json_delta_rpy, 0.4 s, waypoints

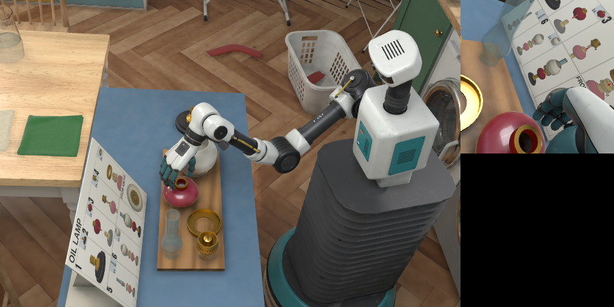R 663 -83 873, 0 0 -100, 87 50 0, 58, tips 15 10 124, 21 83 125, 4 83 125, -12 84 122, -27 86 109. Base. Camera 892 935 2121, -24 -64 -73, -96 25 9

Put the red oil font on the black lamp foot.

{"arm": {"position": {"x": 0.3, "y": 0.4, "z": -15.9}, "rotation": {"roll": -0.1, "pitch": 0.3, "yaw": 0.0}, "thumb": {"thumb_x": 0.1, "thumb_y": -0.3, "thumb_z": 0.0}, "index": {"index_x": 0.0, "index_y": 0.2, "index_z": 0.0}, "middle": {"middle_x": 0.0, "middle_y": 0.1, "middle_z": 0.0}, "ring": {"ring_x": 0.0, "ring_y": -0.2, "ring_z": 0.0}}}
